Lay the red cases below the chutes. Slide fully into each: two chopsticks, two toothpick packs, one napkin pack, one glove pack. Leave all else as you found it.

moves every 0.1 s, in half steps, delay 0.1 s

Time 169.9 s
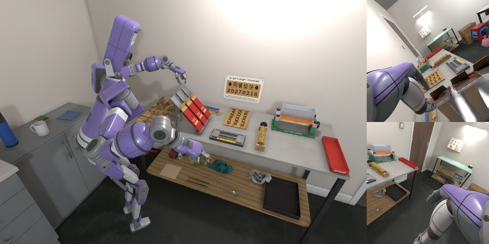C532 R508635402505597525599499484088t515495624i524598626m506598625r490540566e417624400 L495639628523597491411525538017t515476624i515431625m507456573r490460566e394616634

L432456520504500510500
L448468516502500508500
L468480510502500506500
L488492504
hold
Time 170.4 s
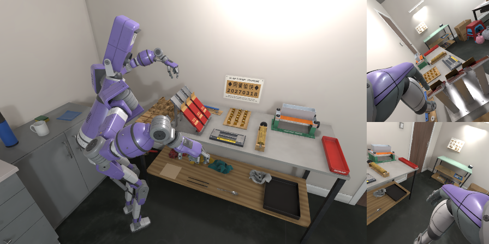C532 R508635402505597525599499484088t515495624i524598626m506598625r490540566e417624400 L481630633517598494410518539017t515476624i515431625m507456574r490460566e384610636

hold
hold
R500494500e488474496 L500492500
R498478500502500498500e468424490 L498472498502500498500e510504492
R498460498e460388484 L498450498e518504484
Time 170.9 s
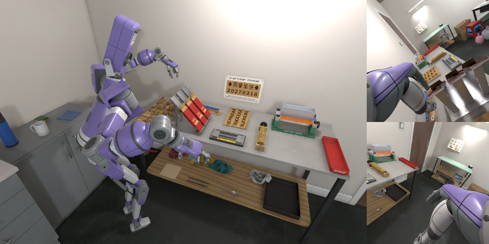C532 R508634402505597526599499484088t515495624i524598626m506598625r490540566e416622400 L481628633516598494410517539017t515476624i515431625m507456574r490460566e384610636

R498452498500500498500e466380484 L498446500e522494478
R500454500500500498500e474388486 L500454500500500500500e524490474
R502466500500500500500e482402486 L502470500e522490470
R502480500498500502500e492412486 L502490502498500502500e522496470
R502498502498500504500e498444494 L502514502498500506500e518510480
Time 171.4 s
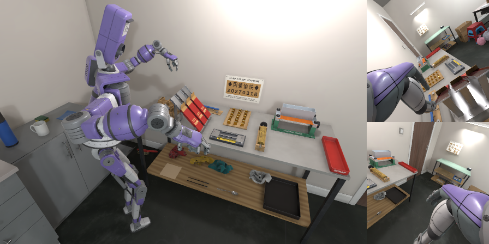C532 R508622401506596526599498484088t515495624i524598626m506598625r490540566e408592396 L481615633518598494410519539017t515476624i515431625m507456574r490460566e390608630

Re500476502 L502516500e512514492
Le504506500
hold
L500496500
B500500497
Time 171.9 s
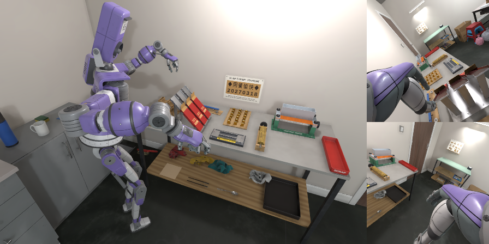C532 R508623402505597525599500484088t515495624i524598626m506598625r490540566e408584395 L481617633516599493410517539017t515476624i515431625m507456574r490460566e392610627

B498502487
R500500500 B496505470
B493507453
B492509442
B491510435
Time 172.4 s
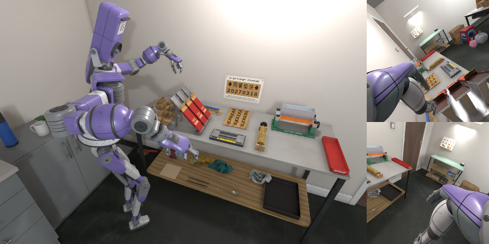C532 R493623391507597525596500474088t515495624i524598626m506598625r490540566e396584395 L491618623515599492414517549017t515476624i515431625m507456574r490460566e400610627

B492510437
B492509441
B493508449
B495505463
B498503481
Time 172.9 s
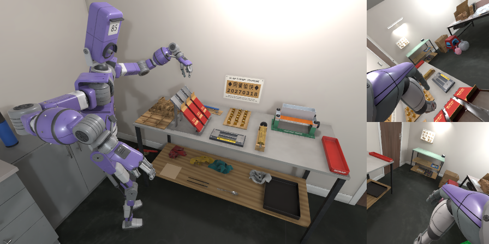C532 R461623375512597523589499454088t515495624i524598626m506598625r490540566e363584399 L506618603513599489426517565017t515476624i515431625m507456574r490460566e420610625

hold
hold
hold
hold
L498498500
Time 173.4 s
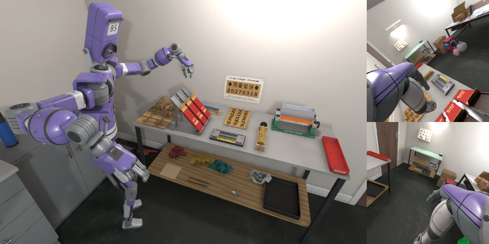C532 R456623373513597522587500452088t515495624i524598626m506598625r490540566e359584400 L508618599512599488428517567017t515476624i515431625m507456574r490460566e423610624

hold
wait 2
Lt500504501i499494502
Lt500516502i499481502
Lt500528501i500471500
Lt500530498i501473497
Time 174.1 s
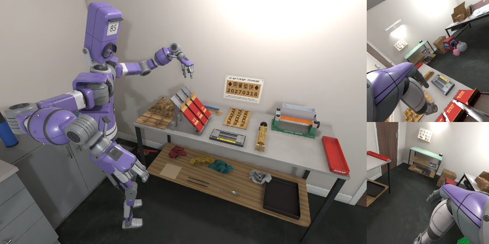C532 R455623373513597522587500451088t515495624i524598626m506598625r490540566e358584400 L508617599512599488428517567035t515486626i514417627m507456574r490460566e423610624

Lt500521496i501483496
Li500493498
Lt500503499
hold
hold
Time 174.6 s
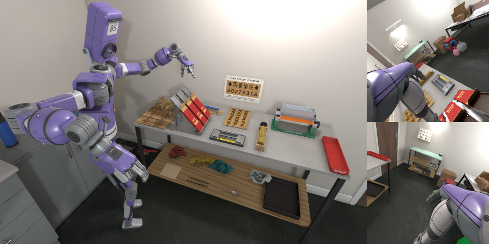C532 R455623373513597522587499451088t515495624i524598626m506598625r490540566e358584400 L508617599512599488428517567071t515512623i515395624m507456574r490460566e423610624

L492506500502488502500t500492501i500503501
L482512500502476504500t500486502i500508502
L470516502504462504500t500486499i500511501
L464518504504454506500t500488494i500513499
L462522502504450506500t500489487i500511493
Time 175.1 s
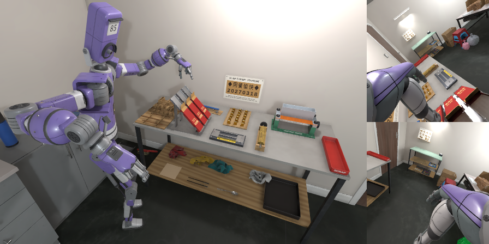C532 R455623373513597522587500451088t515495624i524598626m506598625r490540566e358584400 L503620600512599494415513551051t515497624i515405625m507456574r490460566e417612627

L462524502506448508500t501489485i500512486
L462522502506448508500t501490488i501511484
L462522502504448508500t501488494i501510490
L462524502504448508500t501489498i502510496
L462522504506448508500t501489499i501510499
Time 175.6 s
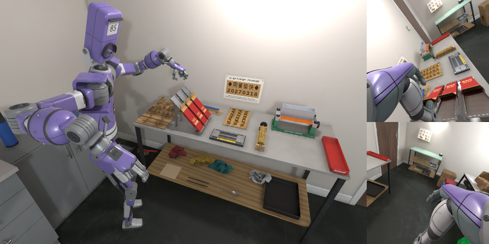C532 R455623373513597522587499451088t515495624i524598626m506598625r490540566e358584400 L493626600507600502401506510026t516481607i516424608m507456574r490460566e407613632

L464522502506448508500i502512500
L462524502506448508500i500505500
L464522502504448508500t500498500i500505500
L464522504506448508500t499504500i500502499
L464522504506448508500t500503499i501505498m500500497r500500498e518492494
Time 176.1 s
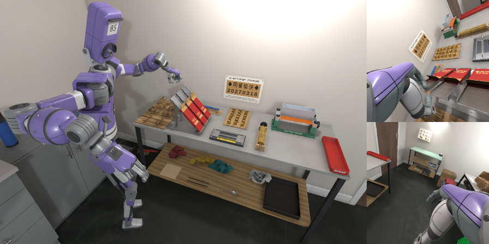C532 R455623373513597522587499451088t515495624i524598626m506598625r490540566e358584400 L483632601497600508408500461008t517469606i518436608m507456574r490460566e407615631

L462524502506448508500t500499500i500501500m499500500r500500501e518474500
L464522502506450508500r500500501e516440508
L464524502504448510500t501496501m500500502e516408512
L464520506504448508500t500499500i500502500m501500500e516400506
L462524506504448508500t501497498i501504498m500500497r500500497e518416496
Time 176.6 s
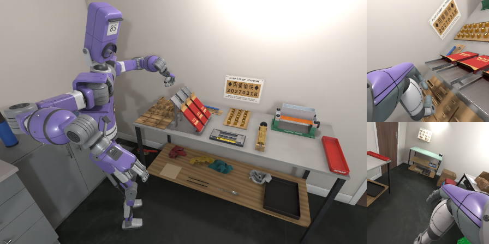C532 R455623372513597522587499451088t515495624i524598626m506598625r490540566e358584400 L471639602485598509441498419006t518469607i518439608m506456574r490460566e412603632

L462526506506448508500t500500499i500501500m499500500r499500500e522430490
L460532502506450506500t500499501i500498501m500500501r500500501e522448486
L456554488504464500500t500500501m500500502e516474490
L454576474502480494500e516486488
L454596462500500488500e522502486
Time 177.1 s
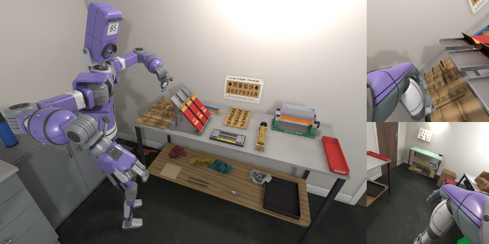C532 R455623373513597522587499451088t515495624i524598626m506598625r490540566e358584400 L459650601479598505478501402005t518467606i518439608m506456574r490460566e417586630

L458600456500512484500e522526488
L458606452498518484500e522558486
L460602452498518482500e520574484
L460606454498518482500e524580476
L464604458498516484500e516590474
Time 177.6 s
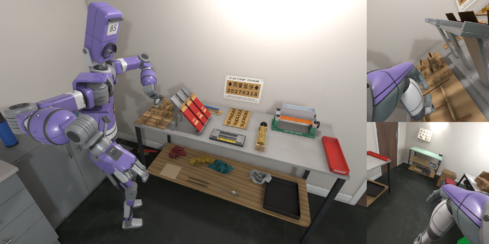C532 R455623373513597522587500451088t515495624i524598626m506598625r490540566e358584400 L449678589494600507467505406005t518467606i518439608m506456574r490460566e423597626

L474596468498512488500e492598482
L486584482500506492500e478586486
L494568494e478562490
L498550498e480544496
L500528500
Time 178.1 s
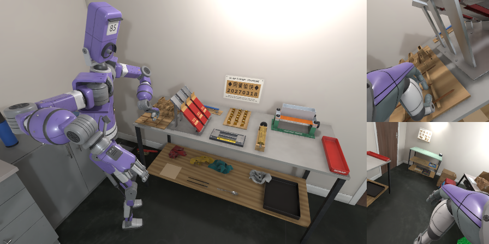C532 R455623373513597522587499451088t515495624i524598626m506598625r490540566e358584400 L444700583503600507461507408005t518467606i518439608m506456574r490460566e422619621

hold
hold
hold
L498510500
L498522500
L500526500
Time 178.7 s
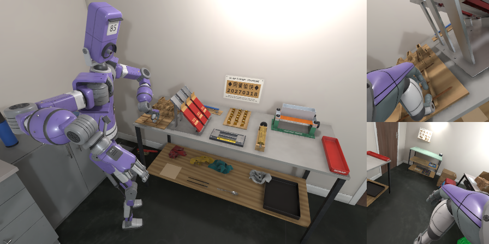C532 R455623373513597522587499451088t515495624i524598626m506598625r490540566e358584400 L444704583503600507461507408005t518467606i518439608m506456574r490460566e420623620

L500526500e492518496
L500524500e486520498
L498522500t500497500i500503500e488518498
L500514500t499495500i500505500e492512500
L500508500i500505500e496506502
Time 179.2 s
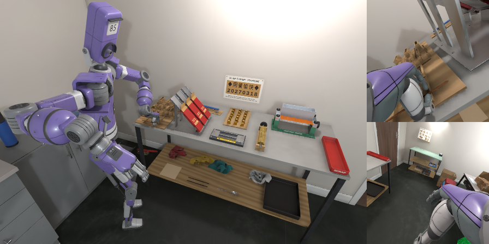C532 R455623373513597522587499451088t515495624i524598626m506598625r490540566e358584400 L444711583503600507461507408005t518467606i518439608m506456574r490460566e418628619

Lt500498501i500505500e500502502
Li501505500
Li501505500
Lt500499501
Lt501501500i500501499
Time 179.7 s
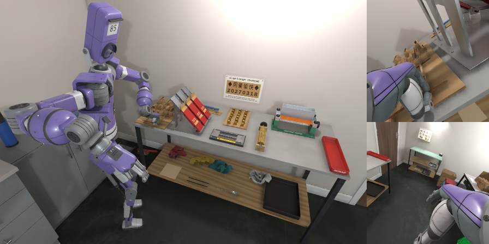C532 R455623372513597522587500451088t515495624i524598626m506598625r490540566e359584400 L444711583503600506461507408000t517462606i519446608m506456574r490460566e418628619

Lt501499498i500502498m500500498r500500498
Lt501499499m500500497r500500497
L498502500t500497499i500503499m500500497r500500497
L498494500t501496499i501504499m500500497r500500497
L498482500
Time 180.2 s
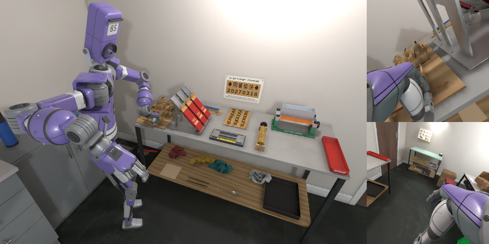C532 R455623373513597522587500451088t515495624i524598626m506598625r490540566e358584400 L444712583503600507461507408000t518463605i519447607m506456572r490460563e418628619

L500464500t501495498i501505497m500500497r500500497
L500450500t500494498m500500497r500500497
L504432500m500500497e502464518
L508414500498500502500m500500497r500499497e502452522
L514396502i501506497m500500497e500444524
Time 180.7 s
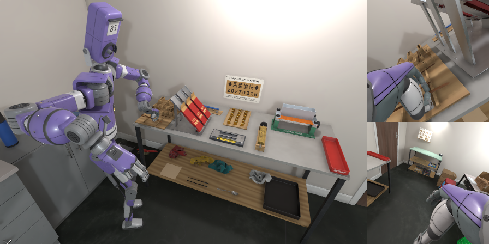C532 R455623373513597522587499451088t515495624i524598626m506598625r490540566e358584400 L444700583503600506460507408000t517462605i519447608m506456567r490460559e418623622

L520386504498502502500e502440524
L524382504498502504500m500499498r500499499e502438520
L528380504498500504500e508424516
L528380502498500504500e516396508
L530380502498500504500e514376502
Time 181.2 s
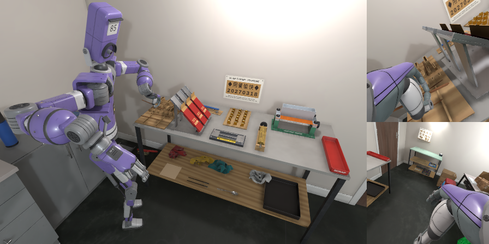C532 R455623373513597522587499451088t515495624i524598626m506598625r490540566e358584400 L449669584501600504460504409000t517462606i519448608m506455563r490458556e418605628

L536382500498500508500e512366488
L548394494502502518500e518368470
L576432480510502536500e558388428
L598478468518502550500e594422384
L604520462522502556500e608470362
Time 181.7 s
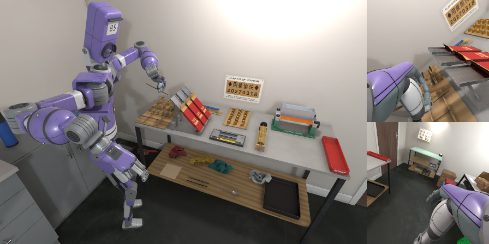C532 R455623373513597522587499451088t515495624i524598626m506598625r490540566e358584400 L461641582486599506458499409000t517462606i519448608m506455563r490458556e426572621

L592544462522504550500e596524368
L570562468518504542500e578560386
L548564478514502532500
L532558486512502524500
L520552490510502516500
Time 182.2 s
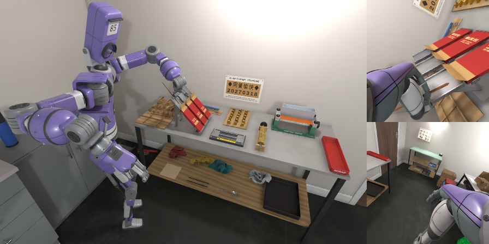C532 R455623372513597522587499451088t515495624i524598626m506598625r490540566e358584400 L481650574447582521457496410000t517462606i519448608m506455563r490458556e449578588

L510534496504500508500
L502512500502500502500
hold
hold
Lt501496498i501504497r500499499
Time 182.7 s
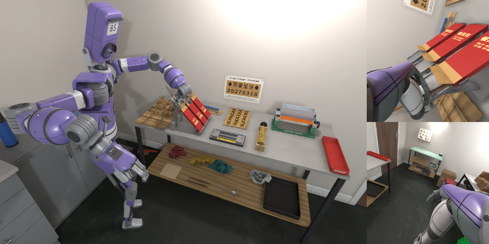C532 R455623373513597522587499451088t515495624i524598626m506598625r490540566e358584400 L485658573439575526457496410000t517462606i519448608m506455563r490458556e453585580

Lt500498499i500502499r500499500
Lt500501500i500499500r500501500
Lr500501501
Lt500502500i500498500
Lt500503500i500497500
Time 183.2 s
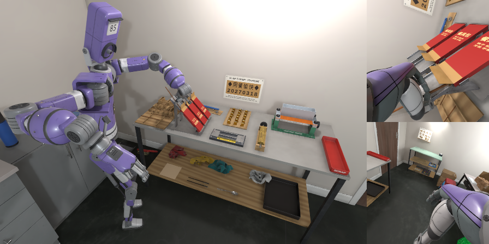C532 R455623373513597522587499451088t515495624i524598626m506598625r490540566e358584400 L485658573439575526457497410000t517463606i519447608m506455563r490458556e453585581

Lt500506501i499492500m500501503r500501502
Lt500503501m500501507r500501505
Lt500501500i499496500m500502507r500501505
Lm500500506r500501506
L500498502m500500502
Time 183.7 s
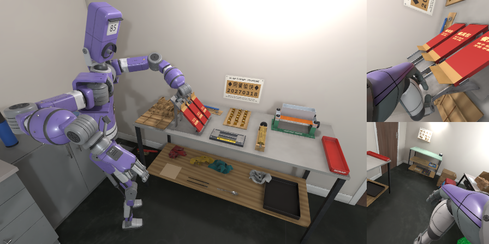C532 R455623373513597522587499451088t515495624i524598626m506598625r490540566e358584400 L485658573439575526457497410005t517467607i518439608m506457569r490459561e453585581

L494480506m500500502r500500503
L486460512500498498500m500500502
L474444536502490496500
L464440562504482492500m500499502e470438558
L456438586506476488500e458424566
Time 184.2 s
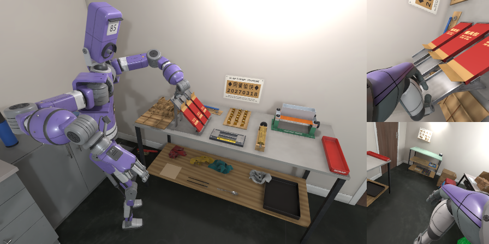C532 R455623372513597522587500451088t515495624i524598626m506598625r490540566e358584400 L482651577440576525460498408004t517467606i518439608m506457573r490460566e450580586

L450444598506472486500e448438576
L444464602508464484500e442462582
L438490602510458482500e440484582
L432522598512454480500e442504580
L434550588512454478500e448528574
